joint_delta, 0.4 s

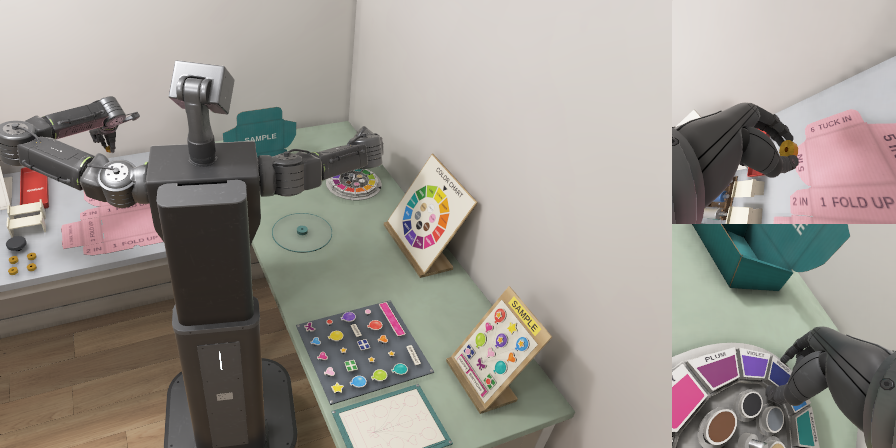R joints 75 60 -102 54 137 -43 -67, 575 -455 17, 0 0 -100, 80 60 0, 24, tips 13 14 104, 13 64 105, 5 37 58, -8 34 52, -18 33 46. L joints 110 65 -112 116 59 -81 90, 520 321 198, 0 0 -100, -82 -57 0, 18, tips 12 -23 104, 20 -53 104, 5 -55 105, -9 -36 47, -18 -35 43. Torso joints 730. Base. Camera -1215 -85 1265, 76 -16 -64, -16 -99 5

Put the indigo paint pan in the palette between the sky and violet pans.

R513508497513490497513501t500500500i500500500m500499505r500500503l501500504 L500500500500500500500485t500488497i499505499m500507497r500500500l500500500 B500500500
